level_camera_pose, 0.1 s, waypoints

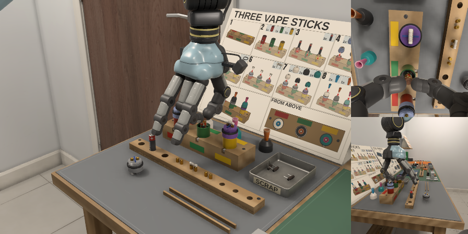R 48 370 794, -2 100 -2, -72 -3 -70, 6, tips 0 -17 158, 30 109 169, 0 12 160, -30 108 169. Camera 448, -1 42 91, 100 3 0
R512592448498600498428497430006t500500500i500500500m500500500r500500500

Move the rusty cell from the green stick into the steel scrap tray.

R512579448497600498428496430000t500502499i500500499m500495498r500492504
